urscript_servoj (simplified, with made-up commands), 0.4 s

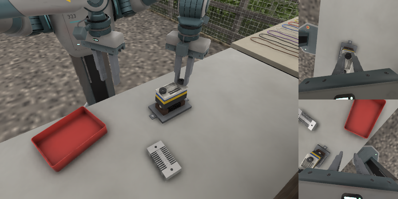R joints 114 22 -96 106 113 -88 139, 524 -39 154, 0 0 -100, -83 -55 0, 45. L joints 120 33 -116 94 114 -81 170, 632 197 126, 0 0 -100, 90 44 0, 26. Torso joints 596. Base. Camera 1005 -153 512, -62 35 -70, 50 87 -1
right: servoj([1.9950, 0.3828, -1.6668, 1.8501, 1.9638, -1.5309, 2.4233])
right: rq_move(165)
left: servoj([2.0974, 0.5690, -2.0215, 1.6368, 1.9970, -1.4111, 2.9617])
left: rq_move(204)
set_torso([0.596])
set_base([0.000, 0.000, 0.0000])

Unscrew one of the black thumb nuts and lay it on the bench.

left: servoj([2.0753, 0.5782, -1.9837, 1.6356, 1.9776, -1.4358, 2.7238])
left: rq_move(182)
set_base([0.000, 0.000, -0.0001])
